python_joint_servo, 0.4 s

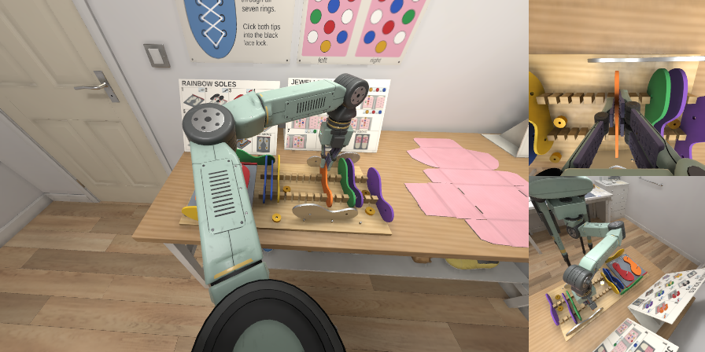R joints -27 109 86 92 71 93 -65, 723 -189 86, 0 0 -100, -1 -100 0, 5. Torso joints 585. Base. Head 3 45. Camera 237 4 497, 71 4 -71, 5 -100 0
arm.servo_j([-0.478, 1.902, 1.507, 1.602, 1.234, 1.618, -1.134])
arm.gripper.move(0.005)
torso.move(0.585)
base.move(0.000, 0.000, 0.000)
head.move(0.051, 0.785)

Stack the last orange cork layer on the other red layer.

arm.servo_j([-0.476, 1.925, 1.487, 1.582, 1.212, 1.643, -1.126])
arm.gripper.move(0.000)
